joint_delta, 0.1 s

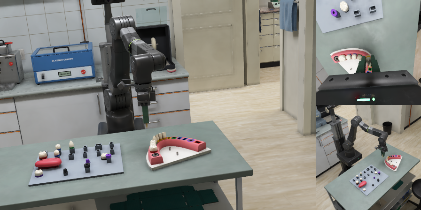R joints -19 34 65 0 81 115, 598 115 1012, 0 -1 -100, -99 10 0, 15. Torso joints 377. Base. Camera 2191 44 1567, -95 7 -30, 10 99 -8

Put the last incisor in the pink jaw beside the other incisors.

R456522467505511553485 B500500500
